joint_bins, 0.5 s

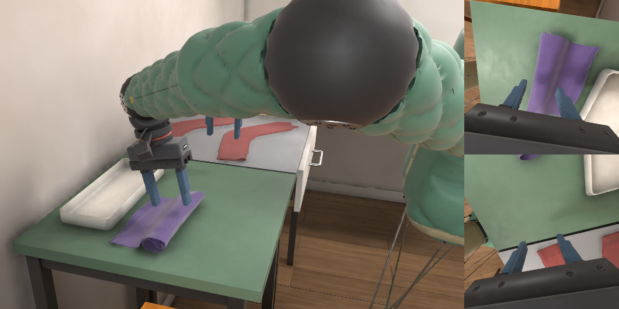R joints 92 20 -82 112 94 -97 0, 619 106 913, 0 0 -100, 100 3 0, 60. L joints -46 121 39 116 113 -79 -45, 631 381 863, -21 -1 -98, 98 3 -21, 58. Torso joints 487. Base. Camera 288 1052 1283, 28 -87 -40, -95 -32 2

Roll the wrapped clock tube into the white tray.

128 128 128 128 128 128 128 138 120 129 123 132 120 140 132 134 128 128 128 128
